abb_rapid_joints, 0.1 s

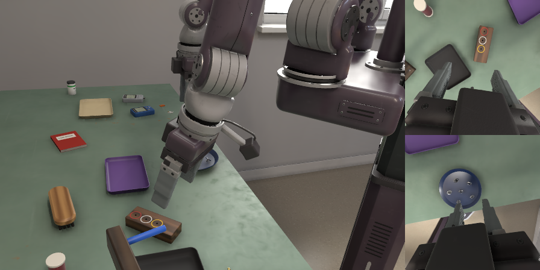R joints -44 36 30 77 0 36 -3, 386 127 165, 3 2 -100, 73 -68 0, 38. L joints 75 0 64 100 63 18 -131, 195 453 146, 29 4 -96, 8 -100 -1, 79. Torso joints 794. Camera -82 858 484, 44 -78 -44, -86 -51 6
T_ROB_R: MoveAbsJ [-44.1,35.7,29.7,76.8,-0.2,35.8,-3.0], vmax, fine, tool0;
T_ROB_R: g_MoveTo 38.0;
T_ROB_L: MoveAbsJ [74.7,0.4,64.5,100.0,62.8,17.8,-130.9], vmax, fine, tool0;
T_ROB_L: g_MoveTo 79.3;
Set_torso [794.2];

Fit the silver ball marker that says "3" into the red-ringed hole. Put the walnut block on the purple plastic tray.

T_ROB_R: MoveAbsJ [-48.0,43.9,29.3,70.6,0.3,32.9,-14.9], vmax, fine, tool0;
T_ROB_R: g_MoveTo 34.0;
T_ROB_L: MoveAbsJ [76.6,-5.9,83.9,88.7,75.0,21.5,-144.0], vmax, fine, tool0;
T_ROB_L: g_MoveTo 76.3;
